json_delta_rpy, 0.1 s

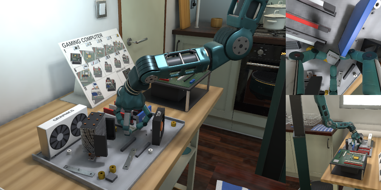R 469 28 31, 1 0 -100, -76 65 -1, 37, tips 0 -28 136, 23 13 137, -23 13 137. Base. Camera 431 759 488, 0 -91 -41, -100 0 0

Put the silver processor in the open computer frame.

{"arm": {"position": {"x": 0.1, "y": -13.5, "z": 23.5}, "rotation": {"roll": -0.1, "pitch": -1.4, "yaw": -3.5}, "grip": 0.15}}
